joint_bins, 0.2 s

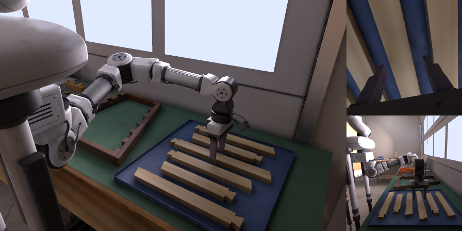R joints -15 108 92 102 73 86 7, 640 -300 47, 0 1 -100, -100 5 0, 58. Torso joints 524. Base. Camera -41 -530 525, 77 46 -44, 52 -85 2

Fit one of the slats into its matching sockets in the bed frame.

127 126 129 127 129 126 130 135 128 128 128 128
